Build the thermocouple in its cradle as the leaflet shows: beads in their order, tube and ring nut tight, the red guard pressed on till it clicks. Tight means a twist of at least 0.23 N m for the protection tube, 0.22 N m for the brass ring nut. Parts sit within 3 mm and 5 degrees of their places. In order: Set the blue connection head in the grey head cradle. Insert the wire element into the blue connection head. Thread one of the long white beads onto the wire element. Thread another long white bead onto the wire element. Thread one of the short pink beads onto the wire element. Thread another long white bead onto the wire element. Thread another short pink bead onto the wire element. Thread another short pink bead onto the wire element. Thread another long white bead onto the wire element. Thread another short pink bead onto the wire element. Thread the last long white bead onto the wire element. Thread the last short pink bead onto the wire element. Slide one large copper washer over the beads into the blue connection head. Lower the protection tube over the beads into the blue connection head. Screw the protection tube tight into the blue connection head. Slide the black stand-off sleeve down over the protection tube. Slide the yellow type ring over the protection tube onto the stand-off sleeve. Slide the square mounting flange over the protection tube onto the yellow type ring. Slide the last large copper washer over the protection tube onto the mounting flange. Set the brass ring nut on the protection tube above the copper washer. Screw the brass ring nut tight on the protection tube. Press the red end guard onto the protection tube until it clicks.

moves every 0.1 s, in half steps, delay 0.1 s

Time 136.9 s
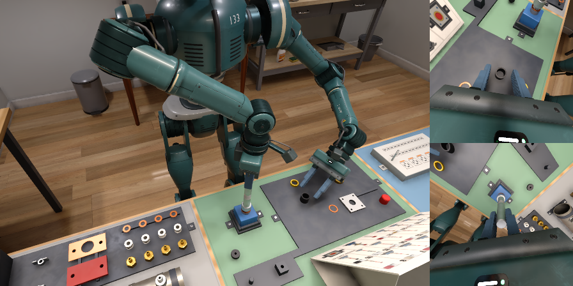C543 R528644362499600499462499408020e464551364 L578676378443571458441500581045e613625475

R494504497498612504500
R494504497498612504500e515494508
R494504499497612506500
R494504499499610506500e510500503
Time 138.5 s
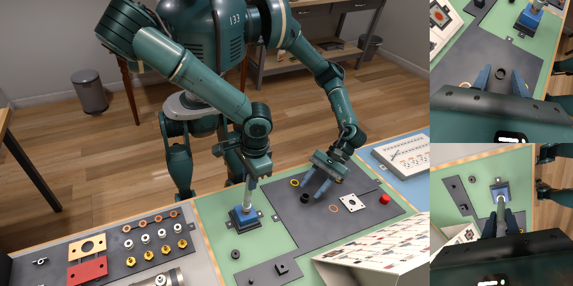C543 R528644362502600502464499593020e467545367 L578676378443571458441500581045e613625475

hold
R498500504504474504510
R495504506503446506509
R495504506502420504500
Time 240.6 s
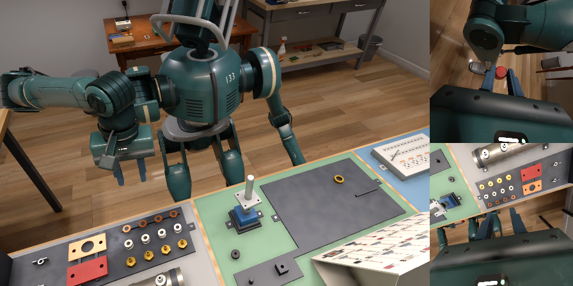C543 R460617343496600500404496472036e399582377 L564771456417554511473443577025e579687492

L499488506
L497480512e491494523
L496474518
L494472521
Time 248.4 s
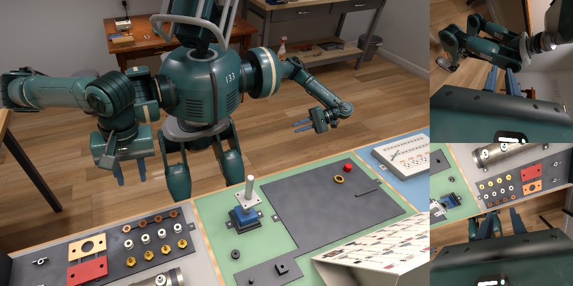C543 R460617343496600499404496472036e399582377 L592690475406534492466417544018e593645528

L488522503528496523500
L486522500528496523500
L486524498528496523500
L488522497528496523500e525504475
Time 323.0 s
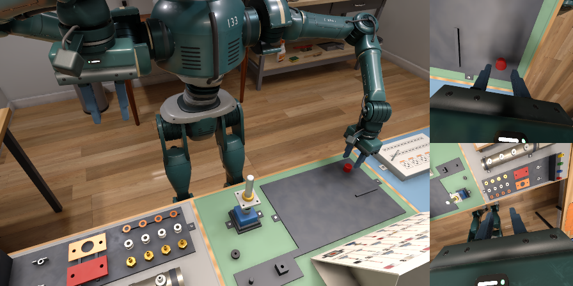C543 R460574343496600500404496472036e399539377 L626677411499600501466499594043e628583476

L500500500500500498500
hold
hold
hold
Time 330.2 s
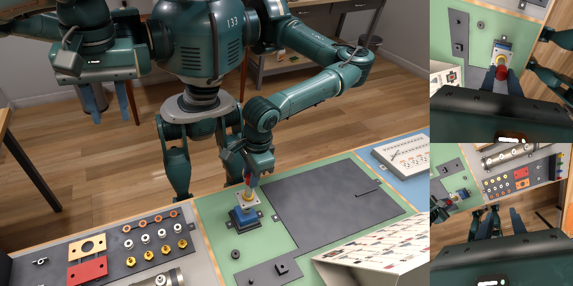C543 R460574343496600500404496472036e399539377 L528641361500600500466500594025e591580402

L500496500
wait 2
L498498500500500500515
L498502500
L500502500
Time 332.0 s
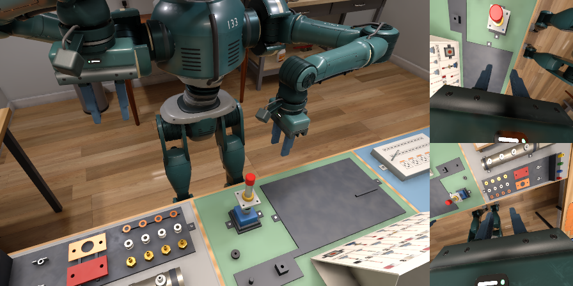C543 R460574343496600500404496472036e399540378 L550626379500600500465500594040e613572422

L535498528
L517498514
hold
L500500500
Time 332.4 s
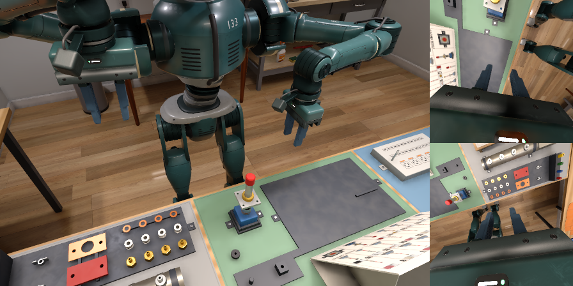C543 R460574343496600500404496472036e399540378 L558626386500600500465500594040e619573431

hold
hold
hold
hold
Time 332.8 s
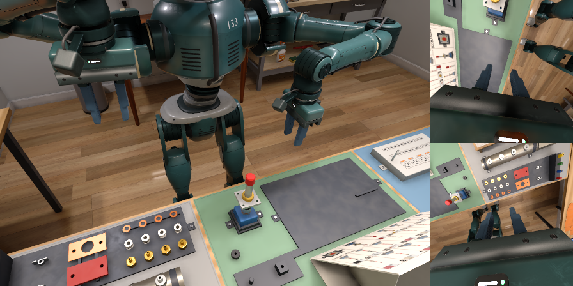C543 R460574343496600500404496472036e399540378 L558626386500600501465499594040e619573431

hold
hold
hold
hold
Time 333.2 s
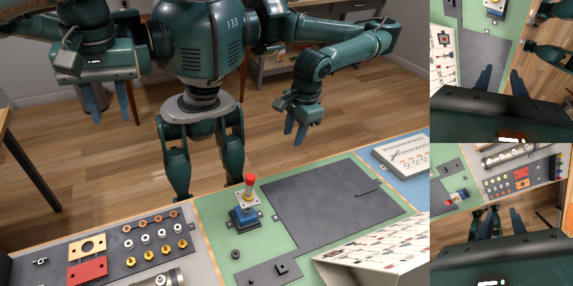C543 R460574343496600500404496472036e399540378 L558626386500600501465499594040e619573431

done
